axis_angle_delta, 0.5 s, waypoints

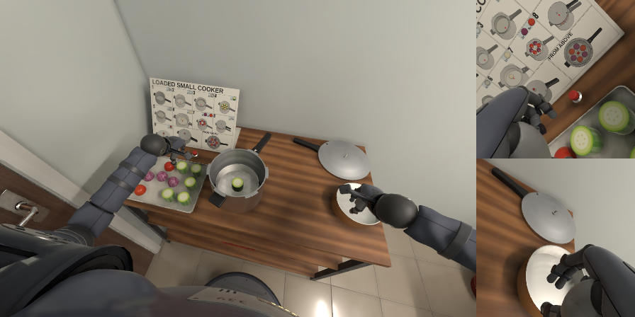R 472 -285 131, 0 0 -100, 96 -26 0, 26, tips 15 27 125, 24 68 125, 7 67 126, -10 40 66, -21 39 59. L 525 389 99, 0 18 -98, -100 -1 0, 38, tips 15 -10 124, 15 -83 125, 6 -44 74, -10 -40 66, -21 -39 59. Base. Camera 122 20 727, 58 16 -80, 26 -96 0

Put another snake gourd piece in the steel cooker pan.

right position: 0.0 0.0 0.0; gripper: 2.6; thumb: 0.0 0.0 0.0; index: 0.0 0.0 0.0; middle: 0.0 0.0 0.0; ring: 0.0 0.0 -0.1; little: 0.0 0.0 0.0
left position: -0.2 0.1 -6.0; rotation: 0.00 0.02 1.00 0.5; gripper: 3.9; thumb: 0.0 0.0 0.0; index: 0.0 0.0 0.0; middle: 0.0 0.0 -0.1; ring: 0.0 0.0 0.0; little: 0.0 0.0 0.0
base: 0.0 0.0 0.0
